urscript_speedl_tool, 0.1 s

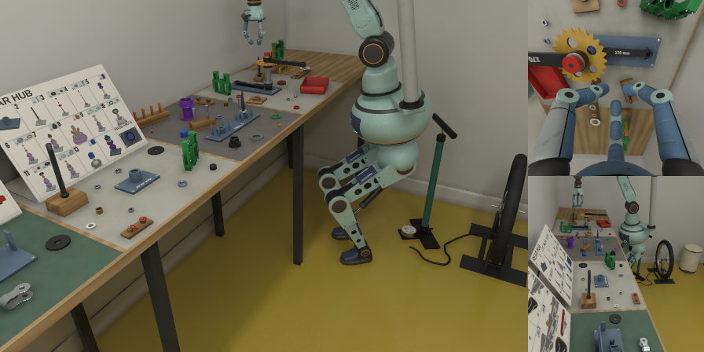R -51 419 1906, 0 100 -1, -53 1 85, 23, tips 0 -20 146, 17 10 146, -17 10 146. Base. Camera 1428, -2 50 87, 100 4 0

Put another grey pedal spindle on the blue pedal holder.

speedl(in_tool([-0.149, 0.174, 0.110, -0.02, -0.01, -0.04]), a=5)
rq_move(212)
set_thumb([0.000, 0.000, 0.000])
set_index([0.000, 0.000, 0.000])
set_middle([0.000, 0.000, 0.000])
set_base([0.000, 0.000, 0.00])
